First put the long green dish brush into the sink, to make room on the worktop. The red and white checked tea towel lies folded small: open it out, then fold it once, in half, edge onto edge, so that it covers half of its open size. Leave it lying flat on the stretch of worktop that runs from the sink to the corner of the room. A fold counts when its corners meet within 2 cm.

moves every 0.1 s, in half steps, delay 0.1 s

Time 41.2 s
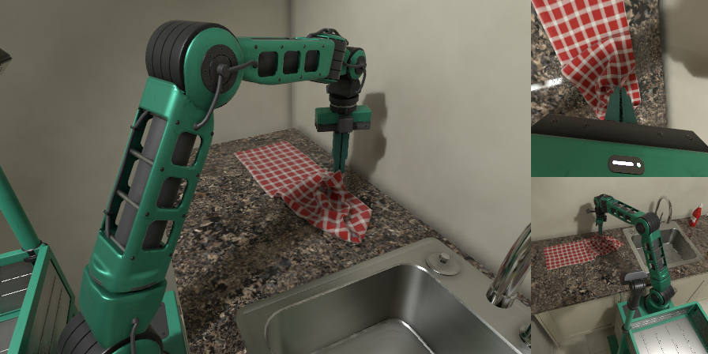C531 R543613433500600501600500504003e469524359

R477452429498474499500
R470458431497474500500
R466464433499476502500
R463468433500478500500
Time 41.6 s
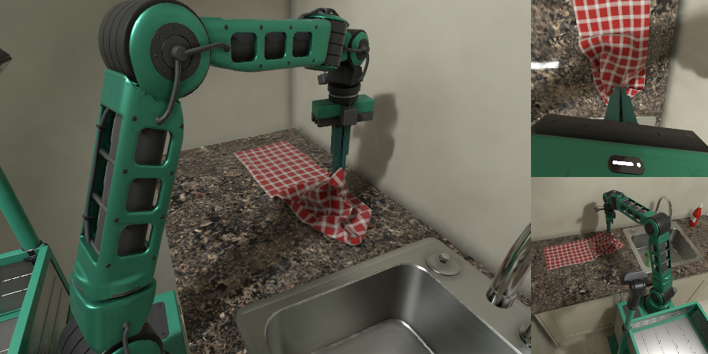C531 R539603418500600500597499524003e459517348

R459472432500478500500
R456474436499476502500
R461476439499478502500
R475484463498488499500
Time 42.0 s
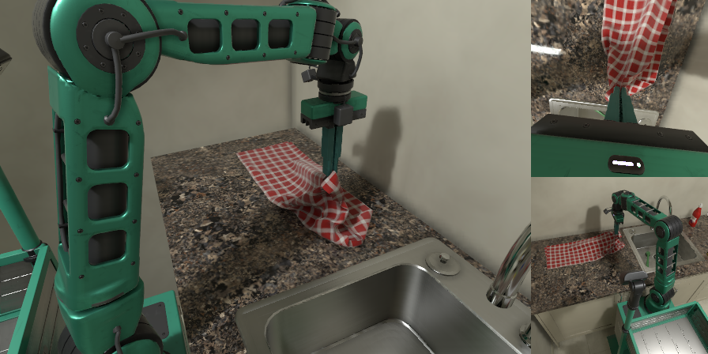C531 R530597403500600501591500540003e448512337

R488494486
R497498498499498502500
hold
R497498500500500500500
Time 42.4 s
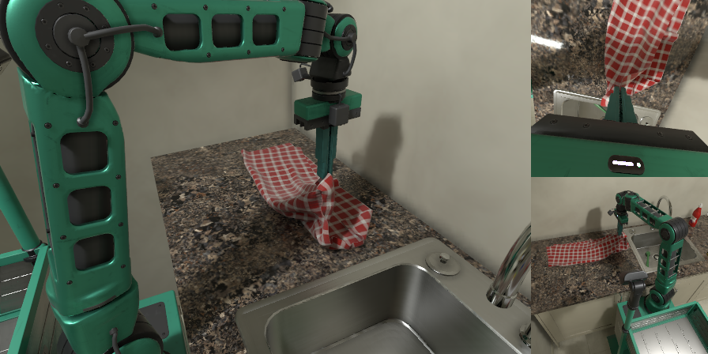C531 R527596399500600500589500546003e444511333

hold
hold
hold
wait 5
R468502475497486500500
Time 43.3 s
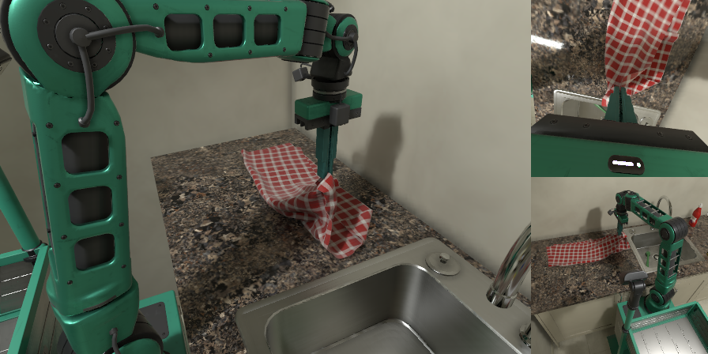C531 R527596399500600500589500546003e444511333

R436504452496474502500
R421504441498470503500
R426510445496470505500
R423514445495468504500
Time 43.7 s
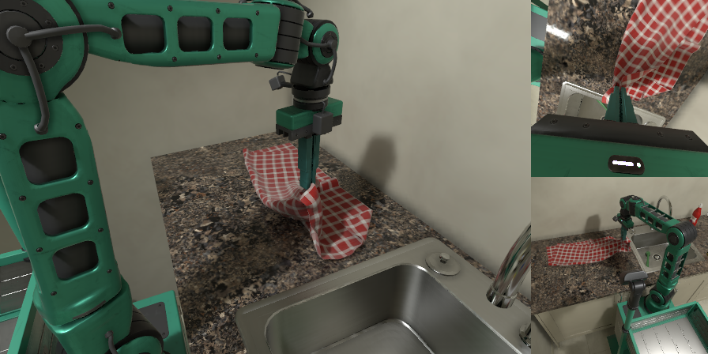C531 R515597389498600499579502561003e436510325

R425520449495468504500
R426530452495468504500
R426538458496468505500
R430542463496468505500
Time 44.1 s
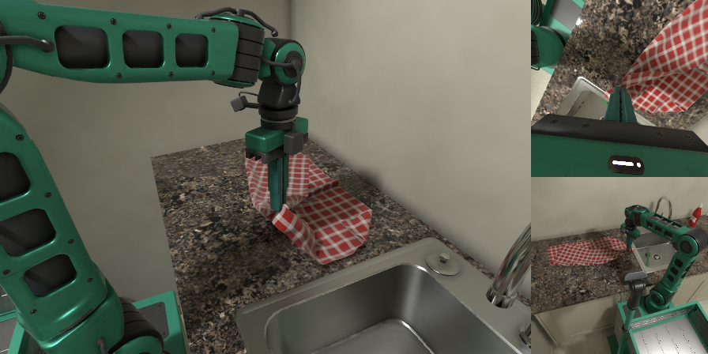C531 R499603379497600495562506578003e425510314

R431548464498468503500
R436552468498470503500
R441554472498472503500
R444560474496472505500
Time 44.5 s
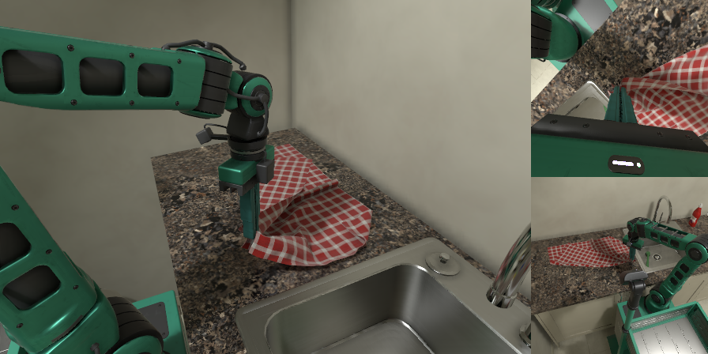C531 R485615371496600492542509590003e418511306

R447564477496470505500
R457558484498474503500
R467550487499480502500
R475544493499482502500
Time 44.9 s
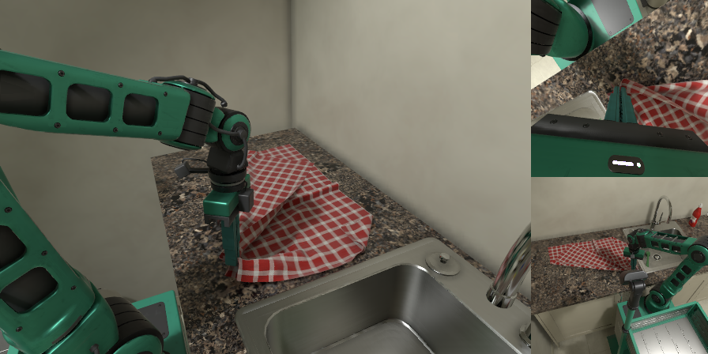C531 R475628367496599488522512597003e416511304

R482540496499484502500
R488526499
R494506498500498500500
hold
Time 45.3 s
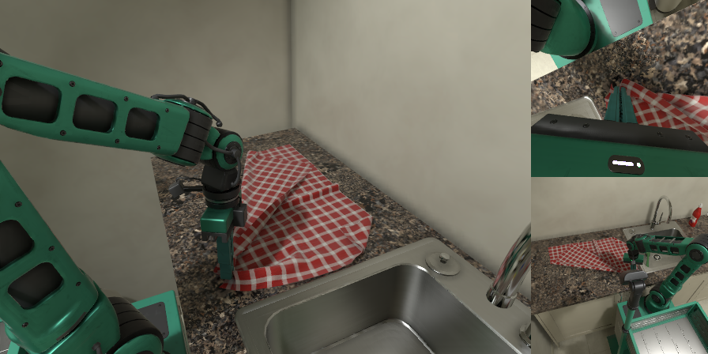C531 R472636366496599487514513598003e417511306

hold
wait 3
R498498503
hold
hold
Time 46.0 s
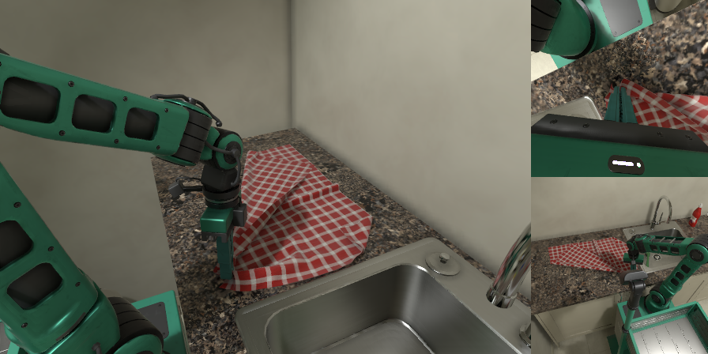C531 R472635366496599487514513598003e417511306

hold
hold
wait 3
R493504499508500506500
R488512499517500511500
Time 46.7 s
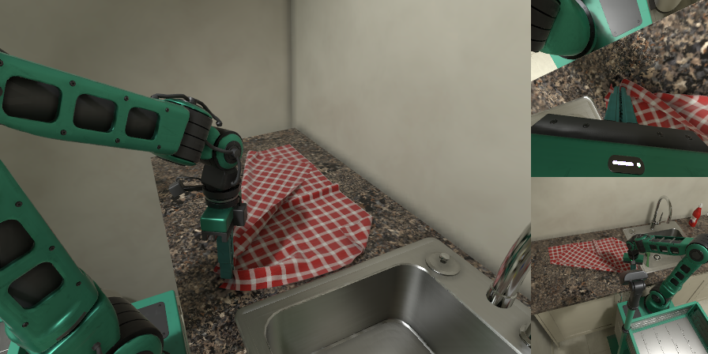C531 R472636367495599488514513598003e417511306

R487514497520500513500
R487512500519502512514
R490506500512502507500
R492506497505500504528
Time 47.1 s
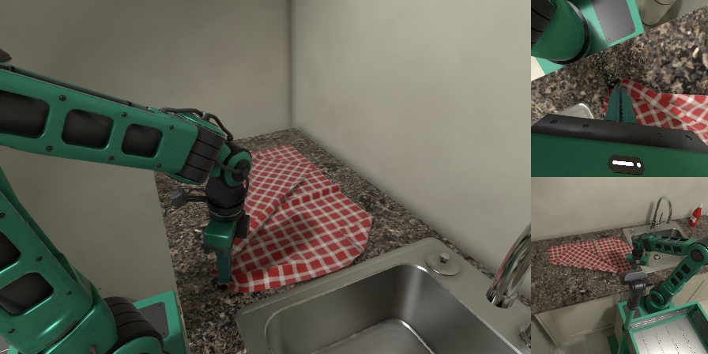C531 R470638366487599501514501599003e416511303

R493506492
R494506488500500500525
R494506485
R494506482
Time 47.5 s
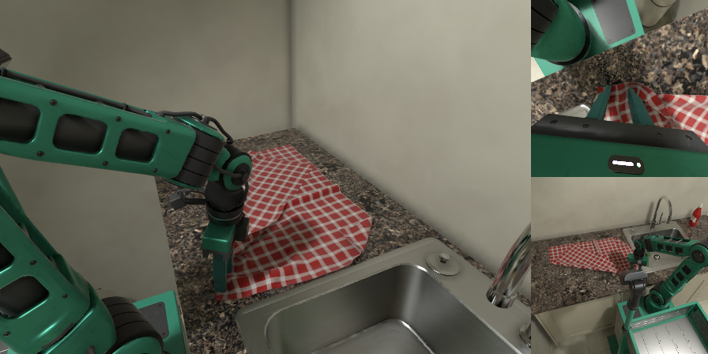C531 R470638365487599502514499599041e414512302

R495506484
R495506486
R495506491
R495500494
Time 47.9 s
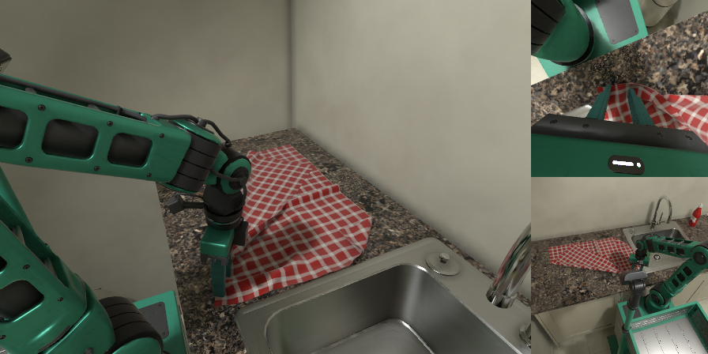C531 R469638362487599502514500599041e412512300

R497468498
R502432504
R511418519500504500500
R519430538498510499500
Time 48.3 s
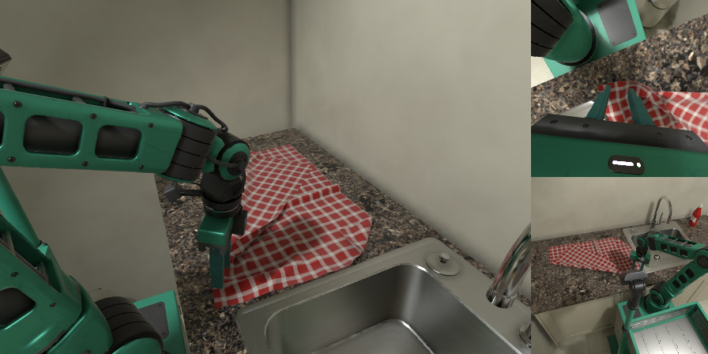C531 R470629363487599503514499599041e409513297

R531456565498520499500
R539478586497530498503
R545492596497534498500
R545494598497532498500
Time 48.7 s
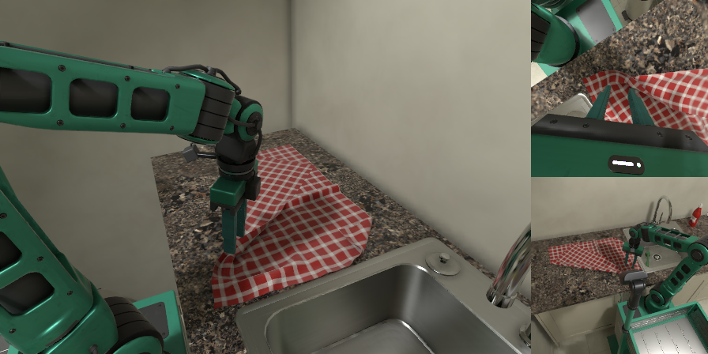C531 R478621378489599503532501595041e416511303

R545496598498532499500
R543496597500532497500
R543494594499532494500
R543494597498532496500
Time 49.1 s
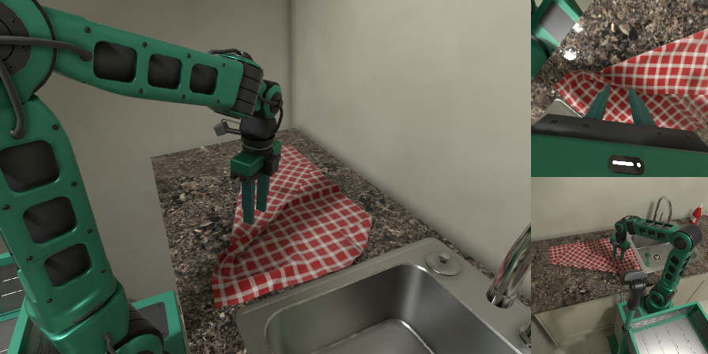C531 R489620400491600503554503584044e430509320

R542494596500532497500
R546496597500534497503
R545494596498532496500
R545496596498532496500
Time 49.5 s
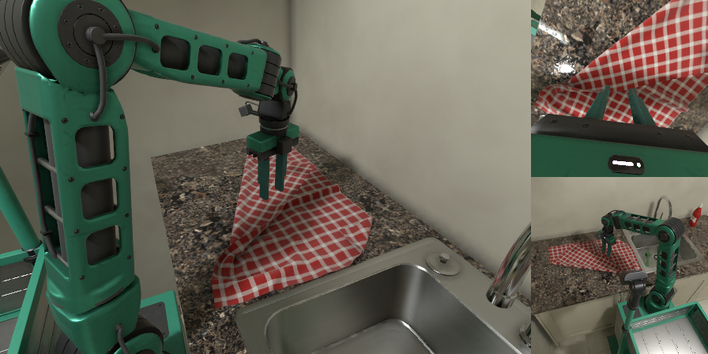C531 R499619421494600503573503568044e442511337

R543494597499532494500
R545494596499532494500
R543494597498532496500
R546496597498534496500
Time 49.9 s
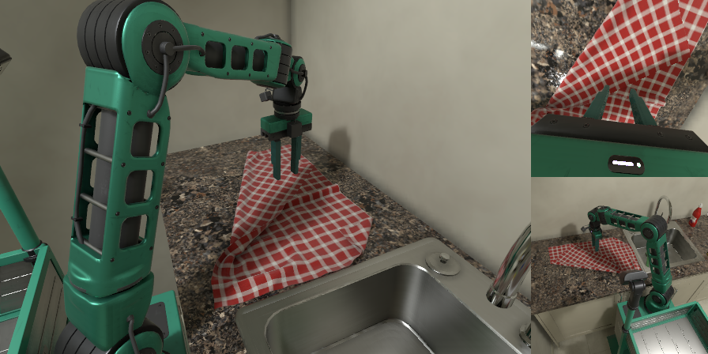C531 R509618442497600502588502548047e453517354

R542500593498534496500
R540506592500532497503
R543518592500522497500
R541528588500510497500
